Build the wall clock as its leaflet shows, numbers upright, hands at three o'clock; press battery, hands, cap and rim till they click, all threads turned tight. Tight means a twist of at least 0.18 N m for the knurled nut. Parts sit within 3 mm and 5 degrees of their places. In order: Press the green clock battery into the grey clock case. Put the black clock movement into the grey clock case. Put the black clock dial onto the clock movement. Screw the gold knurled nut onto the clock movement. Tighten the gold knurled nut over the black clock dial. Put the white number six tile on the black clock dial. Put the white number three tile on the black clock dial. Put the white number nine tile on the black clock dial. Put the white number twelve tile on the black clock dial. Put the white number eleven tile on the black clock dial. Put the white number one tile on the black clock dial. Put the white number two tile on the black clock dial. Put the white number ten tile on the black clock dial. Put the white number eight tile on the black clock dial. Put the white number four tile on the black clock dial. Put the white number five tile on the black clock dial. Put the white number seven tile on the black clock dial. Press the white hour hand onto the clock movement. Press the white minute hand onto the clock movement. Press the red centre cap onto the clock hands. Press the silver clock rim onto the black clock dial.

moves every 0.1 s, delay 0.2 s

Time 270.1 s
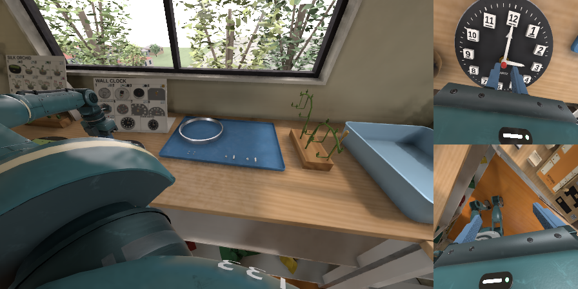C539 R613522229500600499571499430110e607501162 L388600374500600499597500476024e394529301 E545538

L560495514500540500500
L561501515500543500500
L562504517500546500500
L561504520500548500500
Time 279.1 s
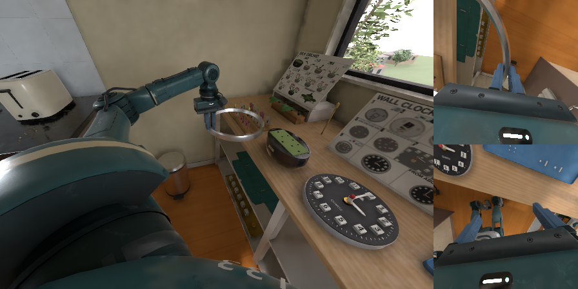C539 R613523229500600499571499430110e606501162 L494583385499600500407499463013e434543343 E545538

hold
R500500500500500500460 L510499494500503500500
R500501501500500500460 L521498488500507500500
R503508508500500500460 L534498481501510499500
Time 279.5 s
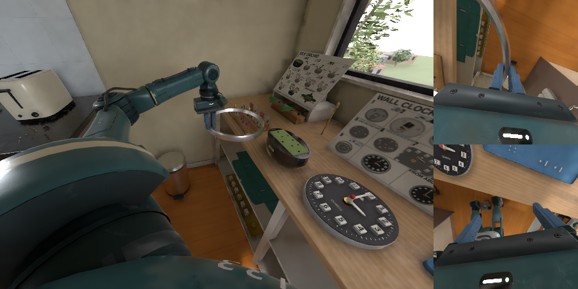C539 R613522229500600499571499430110e607501162 L495583385499600500407499463013e434543343 E545538

R506516517500500500460 L543499476500512499500
R509526527500500500460 L549500472500513499500
R512534535500500500460 L552500471500513499500
R514538539500500500460e509500527 L552500471500514500500
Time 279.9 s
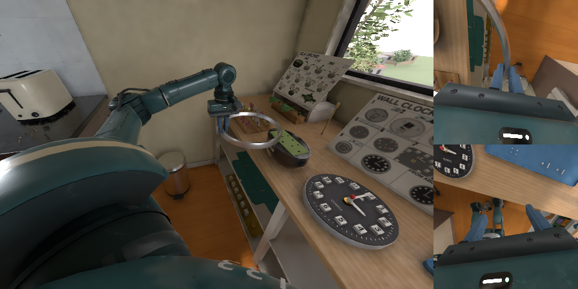C539 R615527234500600499571499430078e608501164 L511583376499600500402499478013e442544345 E545538

R515540542501500500460e508500531 L552500470500515500500
R515540543501500500460e509502534 L552499470500515499500e544498504
R515541543500500500460e509506538 L553499470500515499500e546497500
R514541543501500500463e508508540 L553500471500515499500e548498497
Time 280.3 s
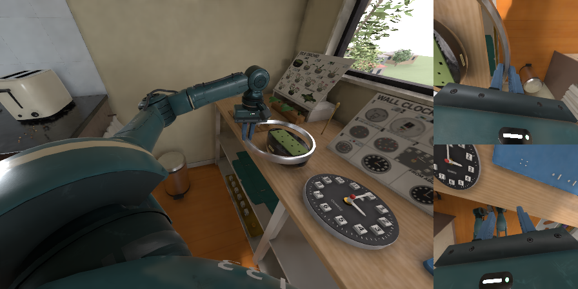C539 R621544251500600499571499430042e612501176 L533583363499600501400499500013e459546348 E545538

R515541542 L552501471500515499500
R515540542 L552500470500515499500
R515541543 L553501470500515499500
R515541543 L552506471500514499500
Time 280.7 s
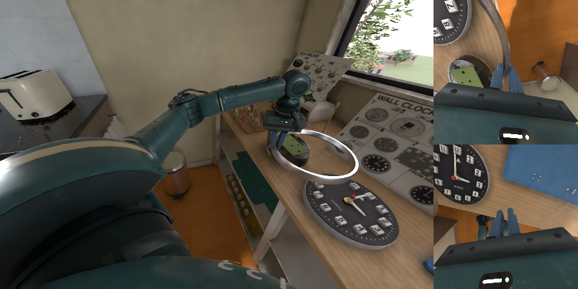C539 R627562270499600499571500430006e615504193 L556583351499600501403498522013e480545347 E545538

R515541543500501499500 L549513472500513499500
R515542541 L542526476500513499500
R513541538 L532539482500512498500
R510538531 L518542490500509498500
